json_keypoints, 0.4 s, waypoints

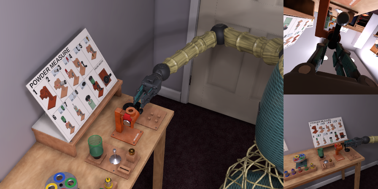R 711 64 141, 21 97 7, -98 21 0, 25. Base. Camera 415 1183 1320, 18 -69 -70, -97 -25 0
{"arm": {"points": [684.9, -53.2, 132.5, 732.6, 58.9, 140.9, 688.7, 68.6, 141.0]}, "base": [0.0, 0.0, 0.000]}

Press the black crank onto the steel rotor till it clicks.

{"arm": {"points": [684.1, -46.3, 127.0, 724.0, 67.5, 136.4, 693.7, 73.9, 136.5]}, "base": [0.1, 0.0, 0.000]}
